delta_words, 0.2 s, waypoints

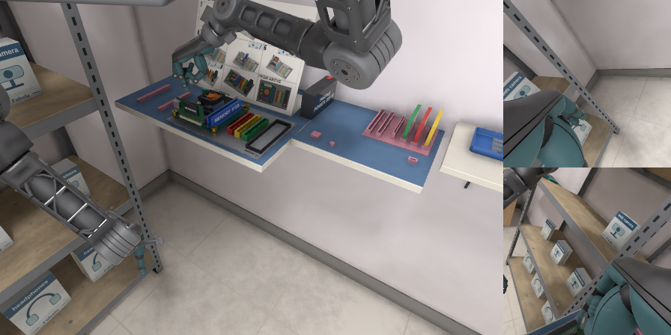R -171 362 769, -12 99 -3, -99 -12 -4, 0, tips 21 44 80, 17 48 124, 6 43 74, -10 40 66. L -306 732 498, 0 100 -1, 34 -1 -94, 96, tips 15 12 123, 21 -106 124, 4 -106 125, -13 -107 122. Camera 1364, 0 64 77, 100 0 0

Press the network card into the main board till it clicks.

R down 1 away 1 tipaway 1 cw 18 tipleft 3t500500500i500500499m500500500r500500500 L right 0 tipaway 0
